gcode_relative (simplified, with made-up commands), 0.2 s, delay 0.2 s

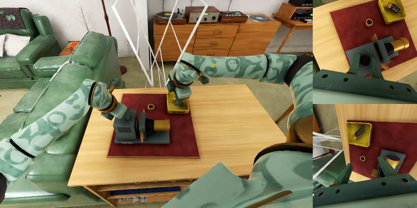R 455 -345 1027, 40 -11 -91, -88 21 -42, 76. L 501 -124 982, 18 -38 -91, -90 -43 0, 29. Base. Head -32 47. Camera 110 -42 1451, 58 -36 -73, -53 -85 0

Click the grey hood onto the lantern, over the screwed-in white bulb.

T2 G91 G1 X-0.1 Y-0.1 Z-2.6 A0.0 B0.0 C0.0 S18.9
